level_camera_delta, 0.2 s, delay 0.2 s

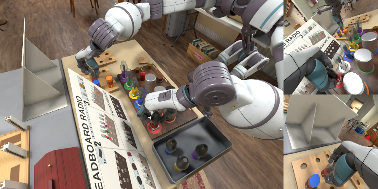R -251 477 525, 0 100 1, -88 0 47, 39, tips 22 28 153, 30 87 154, 6 87 154. L 59 459 262, 0 100 0, 99 0 -15, 38, tips 21 -30 153, 30 -88 154, 6 -87 155. Camera 562, 1 78 63, 100 -1 0

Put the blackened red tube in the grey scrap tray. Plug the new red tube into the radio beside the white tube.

R500500500500500500491t500500500i500494500m500492500 L500500500500500500496t500501500i500506500m500504500
